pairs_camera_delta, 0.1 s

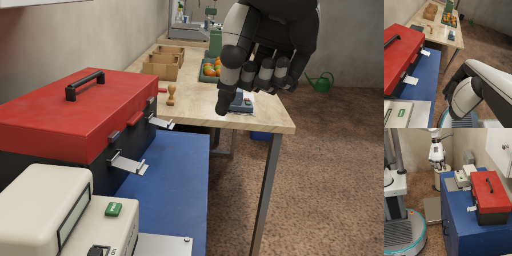R 49 -33 477, -34 89 29, 37 -16 91, 0, tips 30 62 114, 25 65 176, 9 62 106, -14 57 94, -31 55 85. Camera 396, 7 -92 -39

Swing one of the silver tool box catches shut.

position x=-8 y=+21 z=+21 rotation rx=-2.8 ry=+4.1 rz=+7.7 thumb thumb_x=+0 thumb_y=+0 thumb_z=+0 index index_x=+0 index_y=+3 index_z=+1 middle middle_x=+0 middle_y=+0 middle_z=+0 ring ring_x=+0 ring_y=+0 ring_z=+0 little little_x=+0 little_y=+0 little_z=+0
